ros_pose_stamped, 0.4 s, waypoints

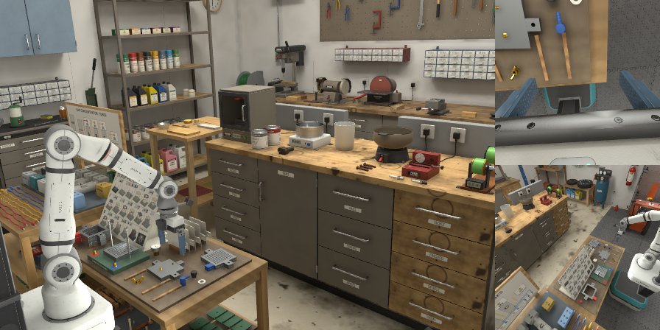R 415 -113 215, 0 0 -100, 0 -100 0, 110. Base. Camera -426 -1359 954, 68 68 -29, 70 -72 -5
pose: {position: {x: 0.4151, y: -0.1128, z: 0.2145}, orientation: {x: -1.000, y: 0.000, z: -0.001, w: 0.000}}
gripper: {position: 0.1100}
base: {forward: 0.0000, left: 0.0000, turn_left: 0.000}

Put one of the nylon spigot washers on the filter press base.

pose: {position: {x: 0.4489, y: -0.1145, z: 0.1807}, orientation: {x: -1.000, y: 0.000, z: -0.001, w: 0.000}}
gripper: {position: 0.0700}
base: {forward: 0.0001, left: 0.0000, turn_left: 0.000}
